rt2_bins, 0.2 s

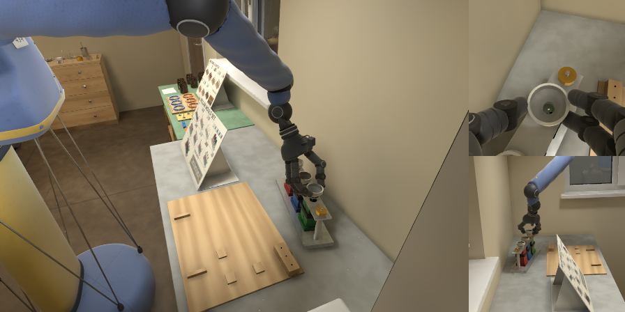R 905 -481 922, 19 -58 -79, -97 -24 -6, 44, tips 0 -34 176, 15 35 178, -15 30 178. Base. Camera 462 -1011 1471, 27 79 -54, 94 -34 -4

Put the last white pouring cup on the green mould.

0 128 128 122 128 128 128 207 128 128 128 128 128 128 128 128 128 128 128 128
